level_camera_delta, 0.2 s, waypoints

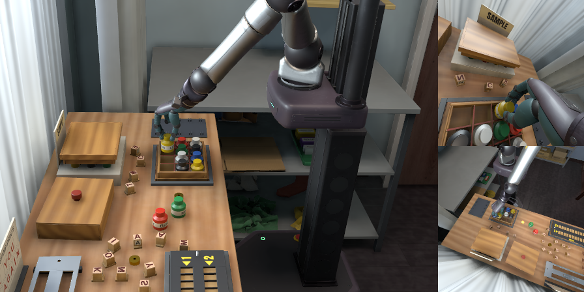R -120 800 1448, 0 100 0, -88 0 48, 17, tips 14 30 125, 24 61 125, 6 63 125, -10 43 56, -22 42 51. Base. Camera 1693, 2 50 87, 100 -5 0

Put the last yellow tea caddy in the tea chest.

R499511500499499500485t502517495i498491497m500492496r500499500l501500500 B500500500
